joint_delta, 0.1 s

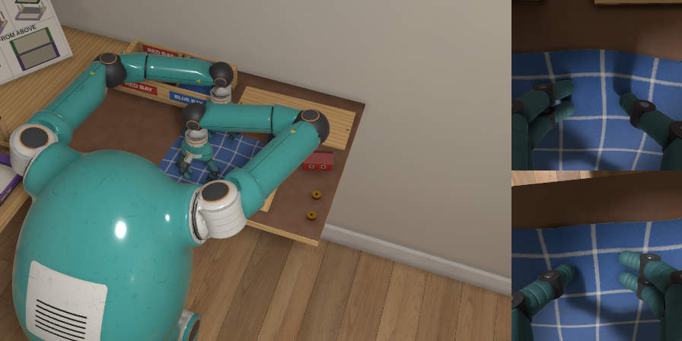R joints 113 52 -81 128 88 -83 13, 365 -59 19, 0 0 -100, 4 100 0, 44, tips 0 -31 146, 12 30 147, -12 30 147. L joints 118 27 -81 73 -87 85 -21, 538 -59 20, -1 0 -100, -3 -100 0, 44, tips 0 31 145, 12 -30 147, -12 -30 146. Torso joints 359. Base. Camera -665 -537 1349, 63 19 -75, 33 -94 4

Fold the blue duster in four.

R497499492499490508499501t500500500i500500500m500500500 L495498497497495494498501t500500500i500500500m500500500 B500500500
